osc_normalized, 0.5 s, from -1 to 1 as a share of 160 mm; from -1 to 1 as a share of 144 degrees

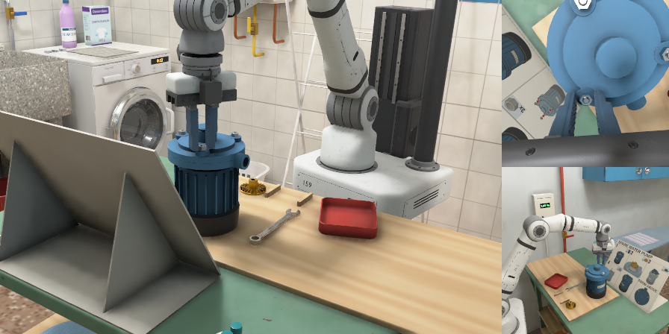R 649 95 198, 0 0 -100, -97 25 0, 21. Base. Camera 1234 792 493, -67 -66 -35, -71 70 3

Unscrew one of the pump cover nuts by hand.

[-0.001, -0.001, 0.002, 0.000, 0.003, -0.431, 0.62, 0.000, 0.000, 0.000]
